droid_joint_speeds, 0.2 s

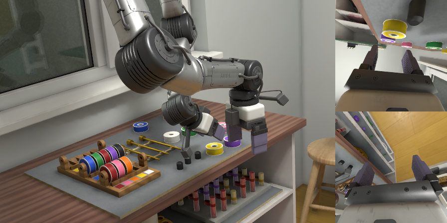R joints 23 29 -74 95 31 -76 26, 329 -118 147, 0 0 -100, 64 -77 1, 94. L joints 7 13 -85 75 -21 -104 -36, 200 128 80, 39 66 -64, -86 52 0, 60. Torso joints 697. Camera 453 -1286 628, -25 92 -31, 97 23 -10

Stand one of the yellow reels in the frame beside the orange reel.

[0.00, 0.00, 0.00, 0.00, 0.00, 0.00, 0.00, 0.00, 0.00, -0.03, 0.00, -0.10, 0.00, 0.06, 0.02, 0.36, 0.000]
